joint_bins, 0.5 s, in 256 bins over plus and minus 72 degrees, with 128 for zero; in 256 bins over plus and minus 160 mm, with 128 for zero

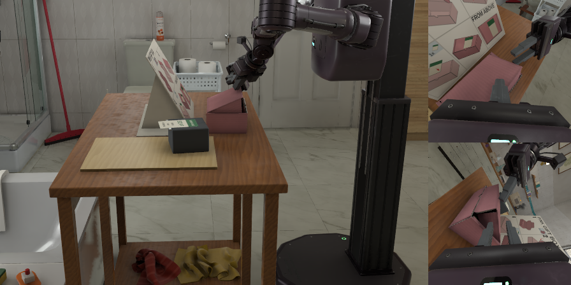R joints 17 95 -64 119 16 42 -11, 394 -201 914, 37 92 -15, 38 0 92, 28. L joints 103 26 -105 127 -42 -22 -57, 388 -100 936, 33 -58 -75, -87 -49 0, 0. Torso joints 669. Base. Camera 638 1755 1356, -9 -94 -32, -100 9 0

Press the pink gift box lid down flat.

140 145 121 133 137 137 143 65 118 126 120 127 137 117 119 0 128 128 128 128
